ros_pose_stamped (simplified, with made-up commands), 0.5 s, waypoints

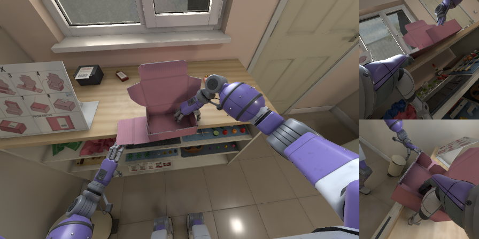R 471 -89 879, 2 -2 -100, -5 100 -3, 82, tips 15 -2 125, 21 96 126, 4 96 126, -12 96 122. L 348 236 777, 67 -30 -68, -62 27 -74, 96, tips 15 36 106, 21 -130 107, 4 -130 108, -13 -131 104. Base. Head -6 54. Camera 111 -8 1391, 58 -6 -81, -10 -99 0
right_pose: {position: {x: 0.4709, y: -0.0893, z: 0.8787}, orientation: {x: -0.023, y: 1.000, z: -0.012, w: 0.009}}
right_gripper: {position: 0.0825}
right_thumb: {thumb_x: 0.0151, thumb_y: -0.0017, thumb_z: 0.1247}
right_index: {index_x: 0.0205, index_y: 0.0959, index_z: 0.1255}
right_middle: {middle_x: 0.0041, middle_y: 0.0956, middle_z: 0.1255}
right_ring: {ring_x: -0.0122, ring_y: 0.0959, ring_z: 0.1219}
left_pose: {position: {x: 0.3475, y: 0.2362, z: 0.7774}, orientation: {x: -0.499, y: 0.768, z: -0.337, w: 0.218}}
left_gripper: {position: 0.0960}
left_thumb: {thumb_x: 0.0153, thumb_y: 0.0362, thumb_z: 0.1063}
left_index: {index_x: 0.0209, index_y: -0.1297, index_z: 0.1069}
left_middle: {middle_x: 0.0040, middle_y: -0.1299, middle_z: 0.1085}
left_ring: {ring_x: -0.0126, ring_y: -0.1309, ring_z: 0.1042}
base: {forward: 0.0000, left: 0.0000, turn_left: 0.000}
head: {pan: -0.105, tilt: 0.945}

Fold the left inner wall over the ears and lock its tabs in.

right_pose: {position: {x: 0.4674, y: -0.0915, z: 0.8658}, orientation: {x: -0.028, y: 0.999, z: -0.034, w: 0.000}}
right_gripper: {position: 0.0843}
right_thumb: {thumb_x: 0.0151, thumb_y: -0.0016, thumb_z: 0.1248}
right_index: {index_x: 0.0205, index_y: 0.0960, index_z: 0.1255}
right_middle: {middle_x: 0.0052, middle_y: 0.0992, middle_z: 0.1274}
right_ring: {ring_x: -0.0121, ring_y: 0.0961, ring_z: 0.1219}
left_pose: {position: {x: 0.3534, y: 0.2321, z: 0.8384}, orientation: {x: -0.468, y: 0.793, z: -0.336, w: 0.198}}
left_thumb: {thumb_x: 0.0148, thumb_y: 0.0358, thumb_z: 0.1067}
left_index: {index_x: 0.0208, index_y: -0.1300, index_z: 0.1063}
left_middle: {middle_x: 0.0041, middle_y: -0.1309, middle_z: 0.1075}
left_ring: {ring_x: -0.0125, ring_y: -0.1311, ring_z: 0.1039}
